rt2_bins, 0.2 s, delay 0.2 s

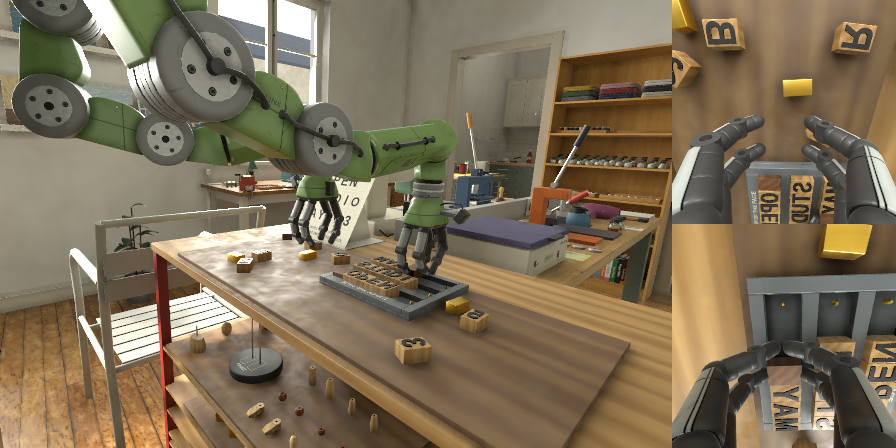R 635 -137 43, 0 0 -100, -99 -10 0, 3, tips 18 -11 142, 18 7 141, -18 25 146, -18 -25 146. L 517 78 76, 0 0 -100, 99 10 0, 43, tips 19 29 147, 18 -30 147, -18 -29 146, -18 29 147. Base. Camera 42 -614 285, 60 78 -20, 80 -60 3

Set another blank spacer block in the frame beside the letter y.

0 128 129 128 128 128 128 250 128 128 128 128 128 128 128 128 128 128 128 128 128 128 128 128 128 128 169 128 128 128 128 128 128 128 128 128 128 128 128 128 128 128
